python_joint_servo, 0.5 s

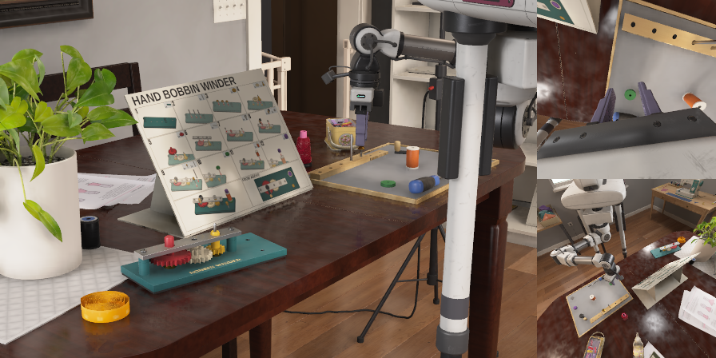R joints 50 96 -76 122 -77 97 17, 630 84 114, 2 3 -100, 84 -54 0, 41. Torso joints 661. Base. Camera -1139 999 583, 90 -35 -27, -37 -93 -1
arm.servo_j([0.877, 1.679, -1.318, 2.133, -1.350, 1.694, 0.288])
arm.gripper.move(0.041)
torso.move(0.661)
base.move(0.000, 0.000, 0.000)

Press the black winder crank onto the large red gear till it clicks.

arm.servo_j([1.000, 1.643, -1.369, 1.918, -1.437, 1.715, -0.064])
